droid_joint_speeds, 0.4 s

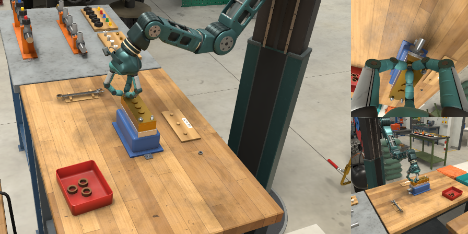R joints 28 28 85 -7 -74 -171, 531 -254 120, 0 0 -100, -79 61 0, 14, tips 0 -15 137, 13 8 136, -13 8 136. Torso joints 809. Base. Camera 1417 469 807, -72 -43 -55, -56 82 9

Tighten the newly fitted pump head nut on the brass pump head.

[-0.13, 0.07, -0.12, -0.62, -0.17, 0.92, 1.00, 0.000, 0.006, -0.005, -0.008, -0.006, -0.007, 0.010, -0.005, -0.007, 0.000, 0.000, 0.000, 0.000]
